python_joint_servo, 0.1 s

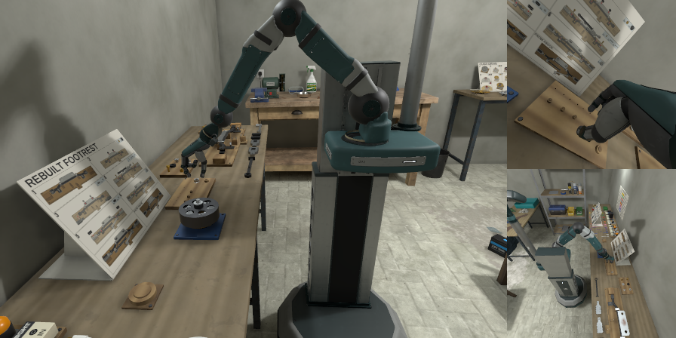R joints 95 38 110 -4 0, 22 -570 89, 0 0 -100, -10 -100 0, 21, tips 15 21 124, 15 71 125, 6 43 74. Torso joints 699. Base. Camera 966 -264 508, -92 -9 -39, -8 100 -4
arm.servo_j([1.665, 0.659, 1.918, -0.077, 0.004])
arm.gripper.move(0.021)
arm.move_thumb(0.015, 0.021, 0.124)
arm.move_index(0.015, 0.071, 0.125)
arm.move_middle(0.006, 0.043, 0.074)
torso.move(0.699)
base.move(0.000, 0.000, 0.000)

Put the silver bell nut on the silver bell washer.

arm.servo_j([1.741, 0.727, 1.847, -0.083, 0.000])
arm.gripper.move(0.009)
arm.move_thumb(0.015, 0.022, 0.124)
arm.move_index(0.015, 0.071, 0.126)
arm.move_middle(0.006, 0.043, 0.075)
